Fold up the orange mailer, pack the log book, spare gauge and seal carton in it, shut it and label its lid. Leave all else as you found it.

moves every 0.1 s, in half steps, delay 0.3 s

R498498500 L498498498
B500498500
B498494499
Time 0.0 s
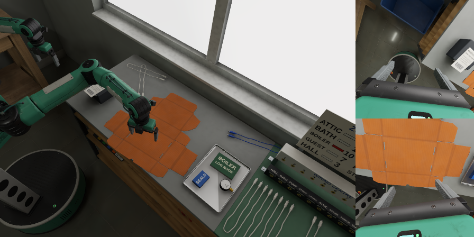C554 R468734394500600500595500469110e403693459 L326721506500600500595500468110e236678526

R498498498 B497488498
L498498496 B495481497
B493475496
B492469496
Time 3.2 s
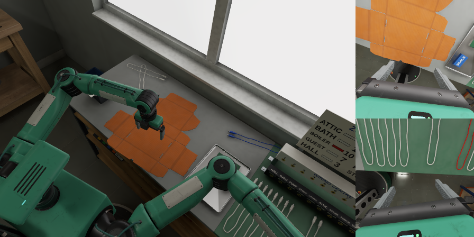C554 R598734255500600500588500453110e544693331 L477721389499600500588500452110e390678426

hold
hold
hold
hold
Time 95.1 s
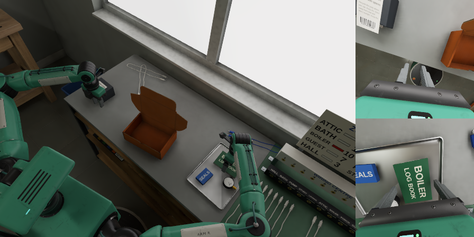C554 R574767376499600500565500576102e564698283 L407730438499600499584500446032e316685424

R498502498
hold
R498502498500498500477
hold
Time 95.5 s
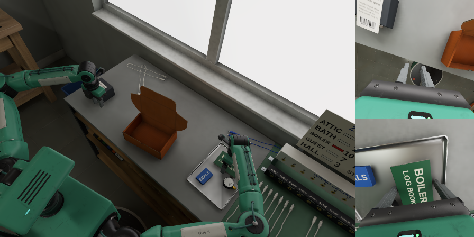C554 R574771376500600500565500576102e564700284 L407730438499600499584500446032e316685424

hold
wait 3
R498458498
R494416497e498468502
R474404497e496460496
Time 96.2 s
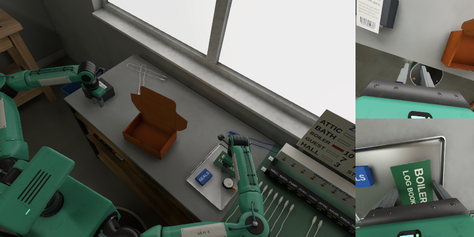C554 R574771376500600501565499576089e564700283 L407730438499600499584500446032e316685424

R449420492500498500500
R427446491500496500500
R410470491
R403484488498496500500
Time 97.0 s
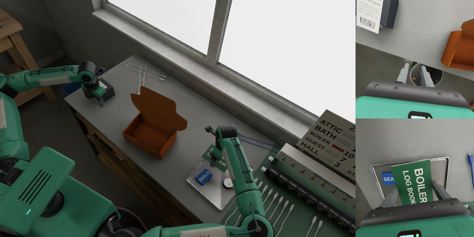C554 R553749374500600500562500578089e564692281 L407730438499600499584500446032e316685424

R401490504500496500500
R407492523
R411496540500496502500e483484579
R415500552e475484590
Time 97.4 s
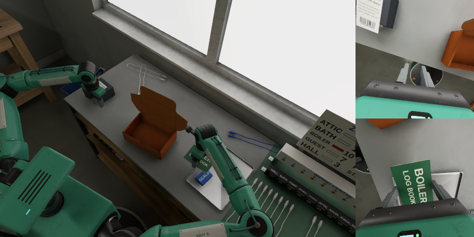C554 R531747372500600500560500580089e563690284 L407730438499600499584500447032e316685424

R420502559500496500500e471488593
R422502561502496500500e467492591
R422502561502496500500e461498592
R422502559e457498588
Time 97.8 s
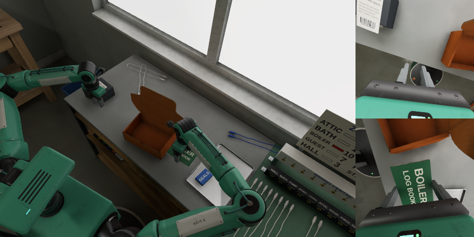C554 R511746380500600499558501581089e559686300 L407730438499600499584500446032e316685424

R422500559502498500500e452496585
R422500559502496500500e448498582
R422502559e442502582
R422502559e438502577
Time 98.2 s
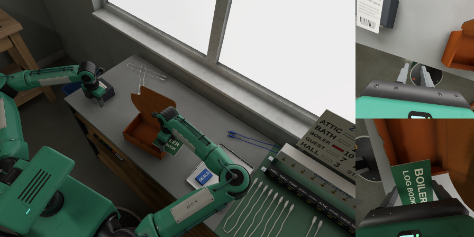C554 R494747394500600499556501583089e551685320 L407730438499600499584500446032e316685424

R429500556
R458498533
R487498507
hold
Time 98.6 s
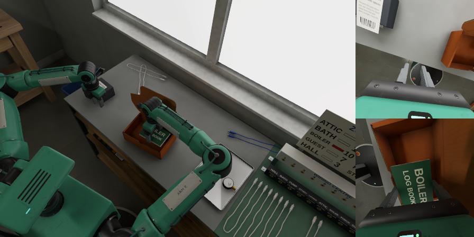C554 R476748408500600499555501584089e538684338 L407730438499600499584500446032e316685424

R505498495500498500500
hold
hold
R500498498
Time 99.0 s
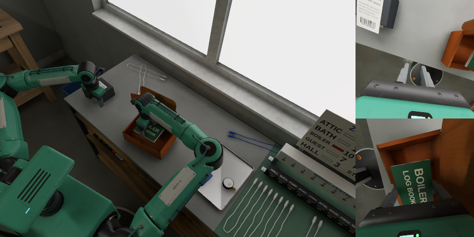C554 R471748412499600500555500584089e533684343 L407730438499600499584500446032e316685424

hold
R502498496
hold
R502498496
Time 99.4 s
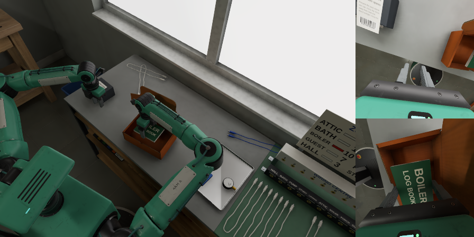C554 R471748412500600500554500584089e533684343 L407730438499600499584500446032e316685424

hold
hold
hold
R500536498
R500574498502498500500
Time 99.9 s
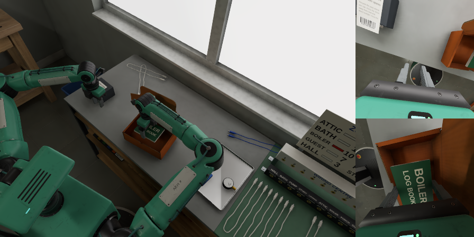C554 R471748412500600500554500584089e534685343 L407730438499600499584500446032e316685424

R500584498e499544512
R500574498e497534510
R500556498 L500498496
R500536498
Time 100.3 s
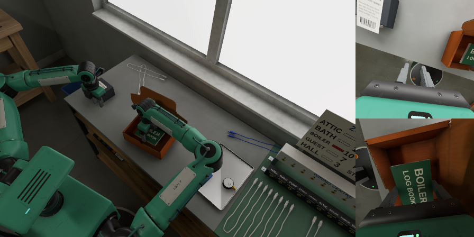C554 R471759412500600500553500585089e534689344 L407730438499600499584500447032e316685424

R500516498
R500504498500500500512
R500498498
hold
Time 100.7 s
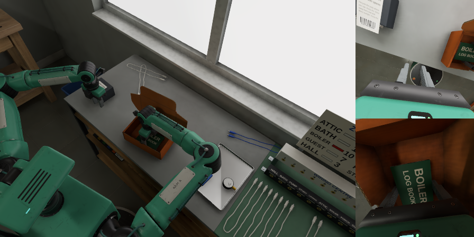C554 R471771412500600500553500585089e534695345 L407730438499600499584500446032e316685424

hold
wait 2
R500472498
R500444498
R500434496
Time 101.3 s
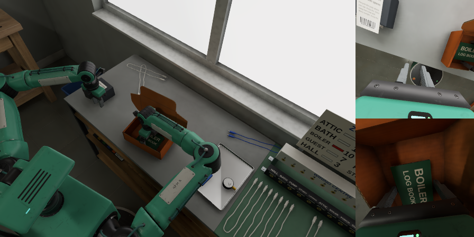C554 R471771413500600500553500585101e534696346 L407730438499600499584500446032e316685424

R503434494e499464494
R506428483
R512426465
R529446441
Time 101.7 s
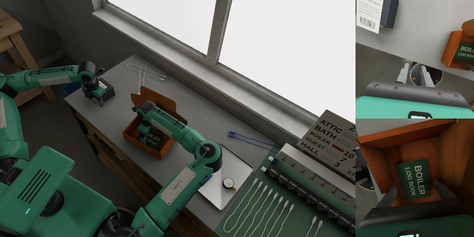C554 R471760412500600500553500585101e534692345 L407730438499600499584500446032e316685424

R545470423500504500463
R563486425e555492426
R576494435500504500500e554500422
R582500439498506500500e550504419
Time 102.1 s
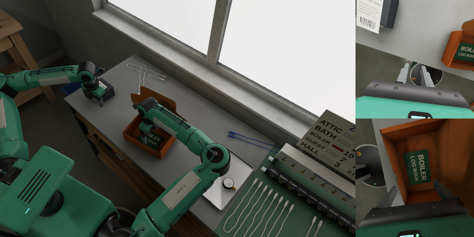C554 R475747403500600501553500585098e539684337 L407730438499600499584500446032e316685424

R583500441498506500500
R581498441500506500500
R581500441500506500500
R581500441498506500500e533512411
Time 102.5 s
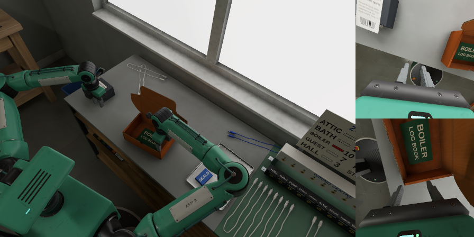C554 R492746389500600500557500582064e551683319 L407730438499600499584500446032e316685424

R583498443498506500500e526512413
R585498446e520514416
R585502450500504500500e516516417
R588504456500506500500e511518427
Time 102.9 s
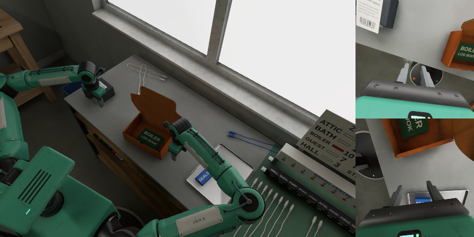C554 R511746376500600500560500580064e560686299 L407730438499600499584500446032e316685424

R591506462500506498500e508518434
R593508467500506498500
R592508469498506500500
R594508469498506500500
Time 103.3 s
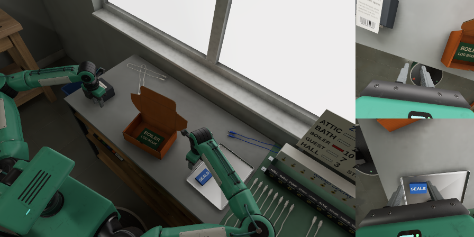C554 R531747366499600501563500577064e563690280 L407730438499600499584500446032e316685424

R593512467500506500500
R585524466
R579540465500504498500e498516468
R569554462500506498500e497516471
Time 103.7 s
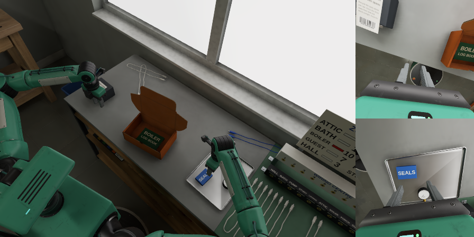C554 R552749359499600500567501574064e564694267 L407730438499600499584500446032e316685424

R557560464e497516473
R531538477
hold
R498498500
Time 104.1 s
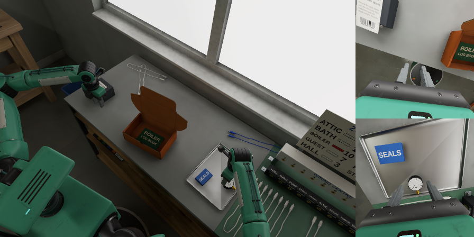C554 R569759351499600500569500572064e563698258 L407730438499600499584500446032e316685424

hold
hold
hold
hold
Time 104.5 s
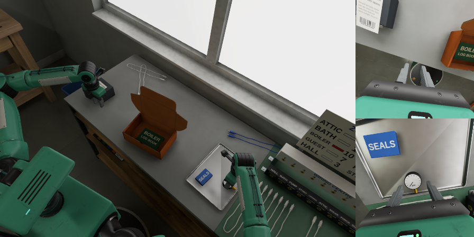C554 R572763349500600500569500572064e563699256 L407730438499600499584500446032e316685424

R496496500
R494496501
hold
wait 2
R496496500500514500500
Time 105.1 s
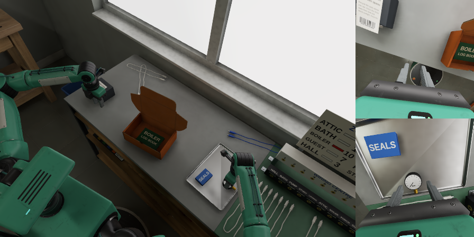C554 R571763350500600500569500572064e563699256 L407730438499600499584500446032e316685424

R494492501500530500500
R492492501500534500500
R492492499500534498500
R492492499500534498500
R492496501500530500500
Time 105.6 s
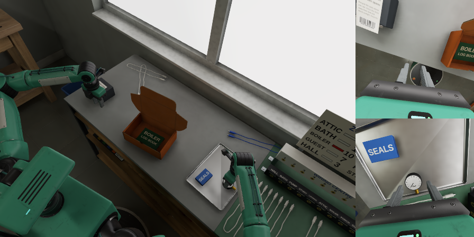C554 R571762350500600500577500564064e563699257 L407730438499600499584500446032e316685424

R494520501500518500500
R498542500500506500500
R498542498
R498530498
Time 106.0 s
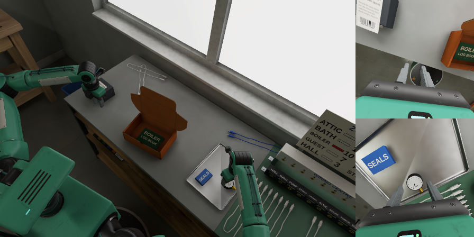C554 R569761350500600500591500542064e563699257 L407730438499600499584500446032e316685424

R498514498
hold
hold
R498498500500500500481
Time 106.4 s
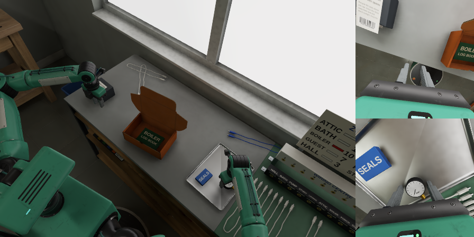C554 R569770350500600500592500540064e564701257 L407730438499600499584500446032e316685424

hold
hold
hold
hold
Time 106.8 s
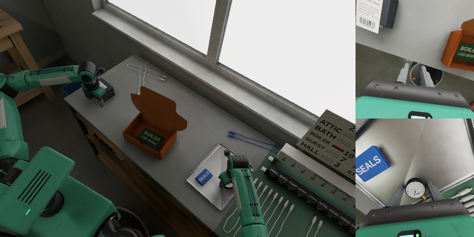C554 R569770350500600500592500540063e564702257 L407730438499600499584500446032e316685424

hold
R498450500e500484504
R494406503500502500500e498470500
R468404514500512500500
R438426527500520500500
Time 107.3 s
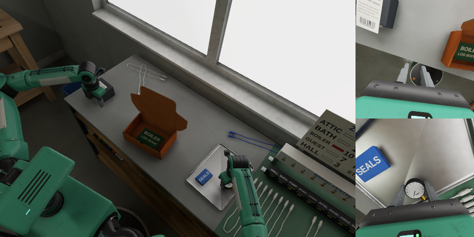C554 R569769350500600500592500540050e564702257 L407730438499600499584500447032e316685424

R419454537498524500500
R408476544498524500500
R404484545500524500500
R402486545502524500500e500478566
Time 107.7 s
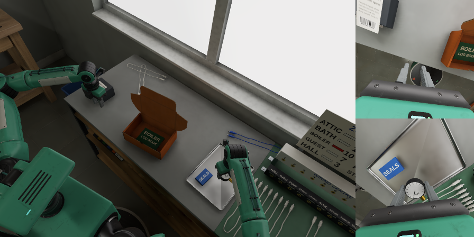C554 R560751355500600501595500530050e563696260 L407730438499600499584500447032e316685424

R402484545502526500500e498476570
R404484547500526500500e492474582
R406490549500524500500e487478589
R407492553500524500500e483478593
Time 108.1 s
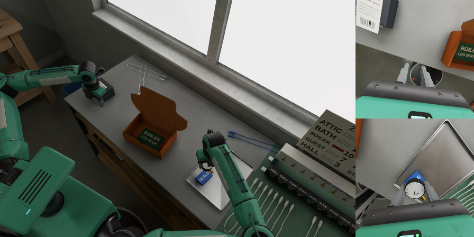C554 R539748365500600500599500511050e564692273 L407730438499600499584500446032e316685424

R411496558502524500500e479482594
R412500560502524500500e472486597
R414502560502526500500e466488597
R414500562500526500500e460486596
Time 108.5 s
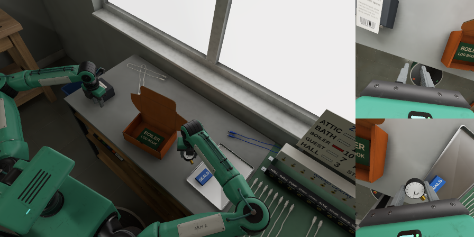C554 R518746377501600499600499492050e561686291 L407730438499600499584500446032e316685424

R414500562500524500500e457490594
R414502562502524500500e451494591
R414502562502524500500e445494588
R414500560502524500500e440494585
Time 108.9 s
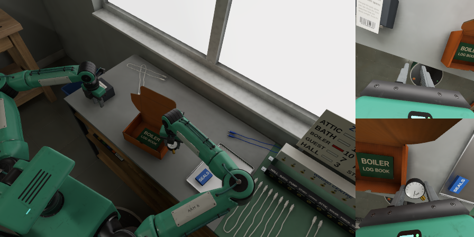C554 R499747391501600499596499473050e554683313 L407730438499600499584500446032e316685424

R414500560502524500500e436498581
R416502563502522500500e430504580
R416502563502514500500e427506576
R421500557e428504566
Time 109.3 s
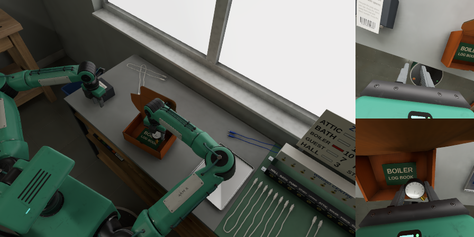C554 R479747405501600500589499455050e542681333 L407730438499600499584500446032e316685424

R452498533
R487498509
hold
hold
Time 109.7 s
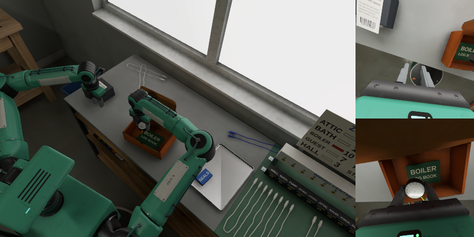C554 R461748418501600500585499448050e526681349 L407730438499600499584500446032e316685424

R500498496
hold
hold
hold
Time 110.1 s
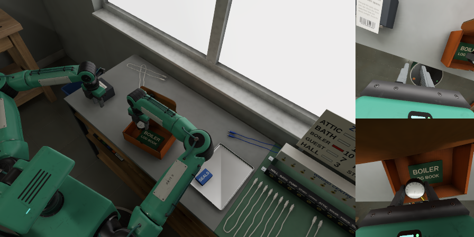C554 R461748419500600500585500448050e524681350 L407730438499600499584500446032e316685424

R504498496
R505498495
hold
hold
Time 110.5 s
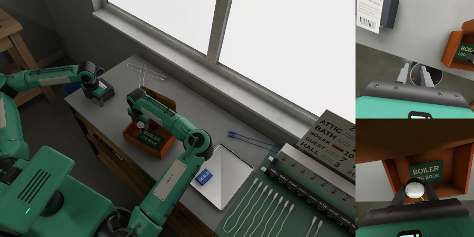C554 R461748419500600500585500448050e524681351 L407730438499600499584500447032e316685424

R504530502
R505564507500502502500
R504574504
R502564500500500500500e497532510
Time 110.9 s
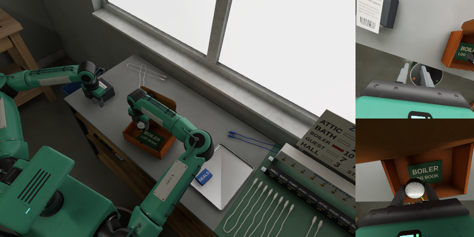C554 R462749418500600500585500448050e525681350 L407730438499600499584500446032e316685424

R500548496
R498532496
R500516498
R500504498500500500512
